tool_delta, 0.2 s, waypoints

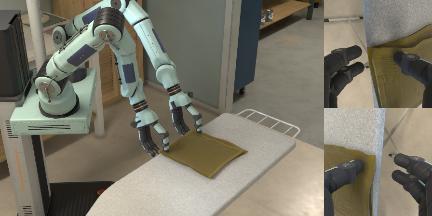R -10 1064 1532, 41 83 -37, -62 55 56, 48, tips 0 -35 176, 15 36 178, -15 36 178. L 131 1060 1669, 41 83 -37, 61 -55 -56, 50, tips 0 37 177, 15 -36 178, -15 -36 178. Camera 1950, 0 49 87, 100 0 0

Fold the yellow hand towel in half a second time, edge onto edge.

R501482508497500500502t500499501i500501500m500500500 L502509506502499500499t500500500i500500500m500500500
